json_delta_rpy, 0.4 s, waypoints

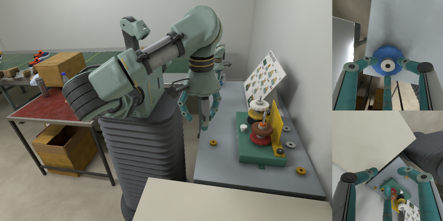R 380 -356 404, 0 0 -100, -34 94 0, 52, tips 0 -34 146, 30 17 146, -29 17 146. L 351 683 41, 0 0 -100, 75 -67 0, 51, tips 0 33 147, 29 -17 147, -29 -17 147. Base. Camera 446 -815 736, -29 79 -54, 95 28 -10

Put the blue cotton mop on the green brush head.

{"right": {"position": {"x": -0.3, "y": -0.3, "z": 0.0}, "rotation": {"roll": 0.1, "pitch": 0.0, "yaw": 0.0}, "thumb": {"thumb_x": 0.0, "thumb_y": 0.6, "thumb_z": 0.3}, "index": {"index_x": -0.3, "index_y": -0.4, "index_z": 0.1}, "middle": {"middle_x": -0.3, "middle_y": 0.1, "middle_z": 0.1}}, "left": {"position": {"x": 0.6, "y": 0.2, "z": -9.0}, "rotation": {"roll": 0.0, "pitch": -0.1, "yaw": 0.0}, "grip": 0.16, "thumb": {"thumb_x": 0.0, "thumb_y": -16.3, "thumb_z": -1.9}, "index": {"index_x": -15.3, "index_y": 9.1, "index_z": -2.8}, "middle": {"middle_x": 15.2, "middle_y": 9.6, "middle_z": -2.8}}}
